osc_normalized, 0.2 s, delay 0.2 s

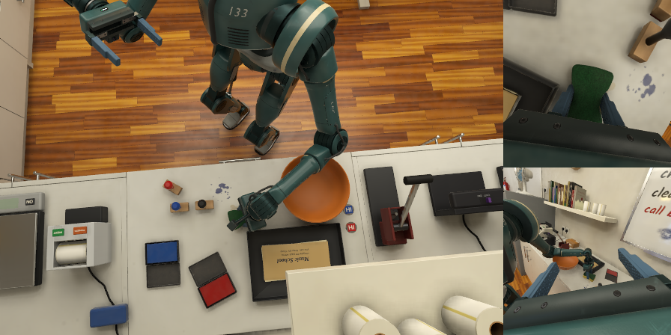R 339 -60 432, 7 100 -7, 91 -3 42, 110. L 468 353 20, 27 -16 -95, -50 -86 1, 46. Camera 483 402 1080, -15 -13 -98, -64 77 0

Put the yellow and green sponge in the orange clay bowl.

[0.000, 0.000, 0.000, 0.000, 0.000, 0.000, -1.00, -0.037, 0.020, 0.218, -0.003, 0.001, 0.051, 0.22]
